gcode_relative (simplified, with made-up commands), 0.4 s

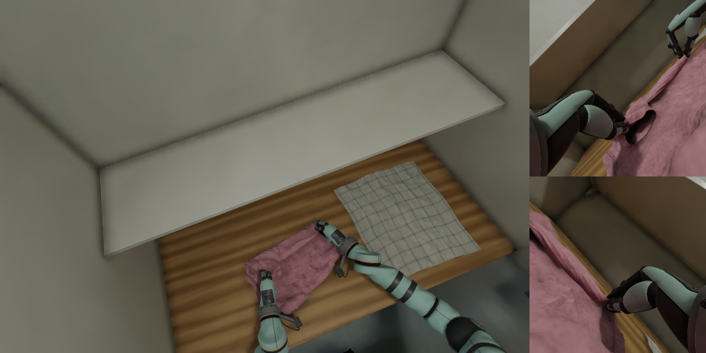R 616 -207 27, 63 13 -76, 75 15 65, 0, tips 13 32 106, 19 43 106, 6 44 105. L 559 28 38, 62 -18 -76, -73 22 -65, 0, tips 14 -33 105, 18 -43 106, 4 -40 104. Base. Camera 333 36 1003, 50 -15 -85, -45 -88 -11

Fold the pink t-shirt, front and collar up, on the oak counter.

T1 G91 G1 X0.3 Y0.1 Z3.6 A0.0 B0.0 C-0.3 S11.1
T1 M100 (thumb) -5.1 -48.2 22.2
T1 M100 (index) 4.2 38.7 15.2
T1 M100 (middle) -0.1 24.5 7.2
T2 G91 G1 X-0.2 Y-0.3 Z1.5 A0.0 B0.0 C0.0 S11.7
T2 M100 (thumb) -4.9 45.3 20.3
T2 M100 (index) 2.9 -37.5 13.7
T2 M100 (middle) -1.5 -25.1 7.0
